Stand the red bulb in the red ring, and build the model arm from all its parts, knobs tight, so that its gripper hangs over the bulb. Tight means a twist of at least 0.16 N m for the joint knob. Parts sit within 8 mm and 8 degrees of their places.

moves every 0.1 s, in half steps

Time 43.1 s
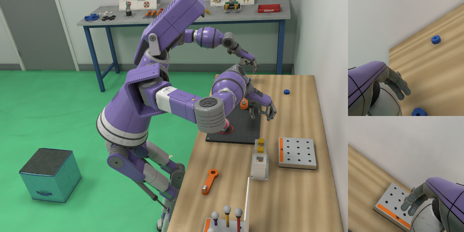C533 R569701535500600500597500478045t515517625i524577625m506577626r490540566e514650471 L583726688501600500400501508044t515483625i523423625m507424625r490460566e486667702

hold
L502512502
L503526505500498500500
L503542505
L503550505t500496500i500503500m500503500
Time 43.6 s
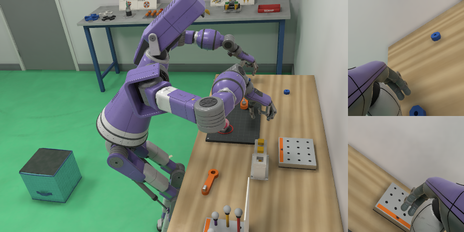C533 R569701535500600500597500478045t515517625i524577625m506577626r490540566e514650471 L584731689501600500400501507044t515483625i523423625m507424625r490460566e487668701

L500550502t500494500i500505500m500505500
L500542500m500505500
L500524500t500495500i500505500m500505500
Lt500496500i500505500m500505500
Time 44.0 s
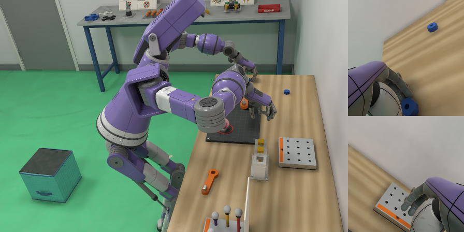C533 R569701536500600500597500478045t515517625i524577625m506577626r490540566e514650471 L584740689500600500400500507033t515477625i523429625m507429625r490460566e488671700

Lt500496500i500505500m500505500
L500500500t500495500i500505500m500505500
Lt500500499i500505500m500503500
Lt500494499i500502500m500502499
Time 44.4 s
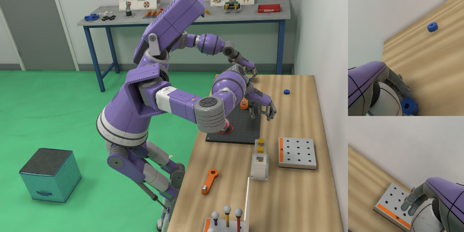C533 R569701535500600500597500478045t515517625i524577625m506577626r490540566e514650471 L584739689501600500400501507026t515475625i524434626m507434626r490460566e488671700

Lt501484496i499506498m499506497r500500498
Lt502474492i499509496m499510495r500500497
Lt503474491i498512496m499512495
Lt502475491i498513496r500500497
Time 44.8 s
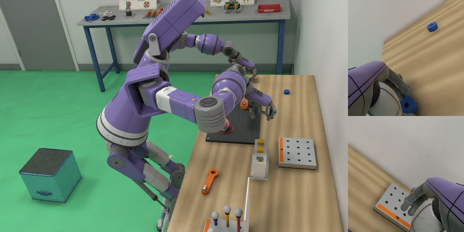C533 R569701536500600500597500478045t515517625i524577625m506577626r490540566e514650471 L584740689501600500400501507023t516472624i524433625m506435625r490460563e488671700

L500498500t502476492m500512496r500500497
L500486500i499514496
L500470498r500500497
L498446489500494500500
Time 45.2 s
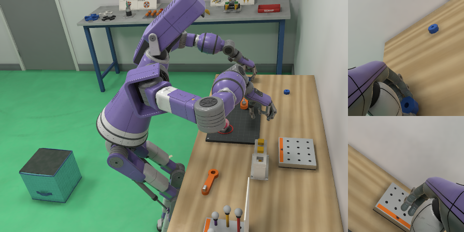C533 R569701536500600500597500478045t515517625i524577625m506577626r490540566e514650471 L584737689501600500400501507022t516472624i524434625m506435625r490459560e488670701

L493430476500486500500e490470508
R498500500 L488418451500474500500r500499498
L484416429500462502500
L479420410500450502500
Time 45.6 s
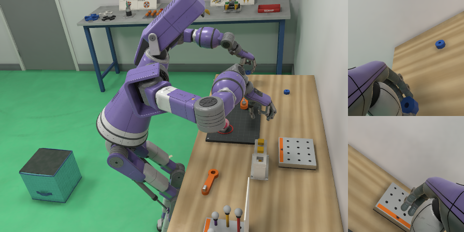C533 R568701536500600500597500478045t515517625i524577625m506577626r490540566e514650471 L581721680500600500401500489022t516472624i524434625m506435625r490459558e486665702

L476430405500444500500r500499498
L474438395500440500500
L475446391502440500500
L476454387502438500500e608512442
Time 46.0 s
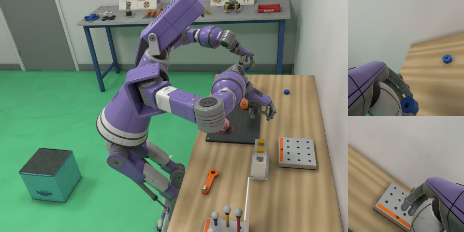C533 R568701536500600500597500478045t515517625i524577625m506577626r490540566e514650471 L576708660501600500413501451022t516472624i524434625m506435625r490458556e497667698

L474458387502438500500e617508424
L476466399500444502500e605488423
L479476410499454504500e590442428
L481482421501456504500e575398434
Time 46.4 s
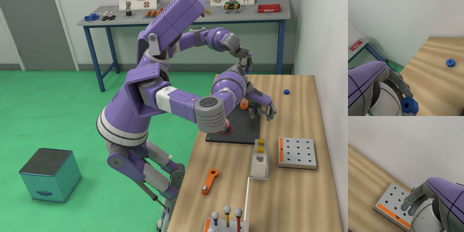C533 R568701535500600500597500478045t515517625i524577625m506577626r490540566e514650471 L571701639502600500439501421022t516472624i524434625m506435625r490458556e518663684

L480482416502452502500e570382418
L478482410502448500500e565394399
Re500500500 L481492421502456500500e549426408
L487504444500468502500e530460433
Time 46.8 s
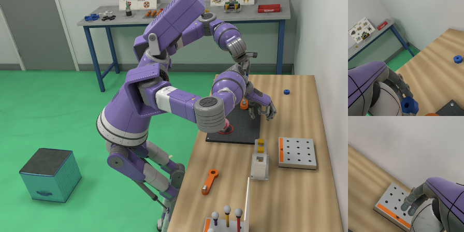C533 R568701535500600500597500478045t515517625i524577625m506577626r490540566e514649471 L567698622501600502468503405022t516472624i524434625m506435625r490458556e530642665

L491508472498482502500e515486464
Le504496491
hold
hold
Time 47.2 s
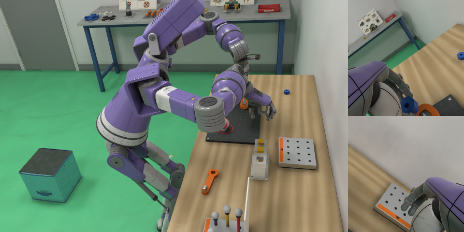C533 R568701536500600500597500478045t515517625i524577625m506577626r490540566e514649471 L566699618501600502476502403022t516472624i524434625m506435625r490458556e532640661

L506502491500502502500
L510506482502502502500e509492475
L508512481e507484475
L507516487e506490481
